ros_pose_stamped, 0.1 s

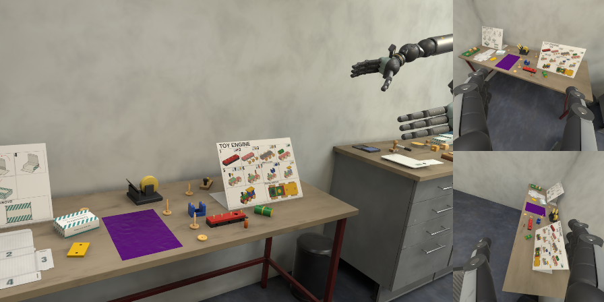R 433 -329 595, 79 38 -48, 57 -74 36, 126, tips 0 -75 145, 23 74 147, 0 74 147, -23 74 147. L 513 172 506, 73 -56 -39, -64 -77 -7, 126, tips 0 76 145, 23 -74 147, 0 -74 147, -23 -74 147. Base. Camera 1051 1085 669, -5 -96 -28, -100 3 7
right_pose: {position: {x: 0.4326, y: -0.3292, z: 0.5953}, orientation: {x: -0.780, y: -0.363, z: -0.509, w: 0.005}}
right_gripper: {position: 0.1261}
right_thumb: {thumb_x: 0.0000, thumb_y: -0.0753, thumb_z: 0.1451}
right_index: {index_x: 0.0230, index_y: 0.0736, index_z: 0.1467}
right_middle: {middle_x: 0.0000, middle_y: 0.0736, middle_z: 0.1467}
right_ring: {ring_x: -0.0230, ring_y: 0.0736, ring_z: 0.1467}
left_pose: {position: {x: 0.5127, y: 0.1716, z: 0.5059}, orientation: {x: 0.778, y: -0.302, z: 0.528, w: 0.157}}
left_gripper: {position: 0.1261}
left_thumb: {thumb_x: 0.0000, thumb_y: 0.0758, thumb_z: 0.1449}
left_index: {index_x: 0.0230, index_y: -0.0741, index_z: 0.1465}
left_middle: {middle_x: 0.0000, middle_y: -0.0741, middle_z: 0.1465}
left_ring: {ring_x: -0.0230, ring_y: -0.0741, ring_z: 0.1465}
base: {forward: 0.0000, left: 0.0000, turn_left: 0.000}

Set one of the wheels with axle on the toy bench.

right_pose: {position: {x: 0.4324, y: -0.3299, z: 0.5957}, orientation: {x: -0.780, y: -0.363, z: -0.510, w: 0.005}}
left_pose: {position: {x: 0.5125, y: 0.1711, z: 0.5066}, orientation: {x: 0.778, y: -0.302, z: 0.528, w: 0.156}}
base: {forward: 0.0013, left: 0.0012, turn_left: -0.002}
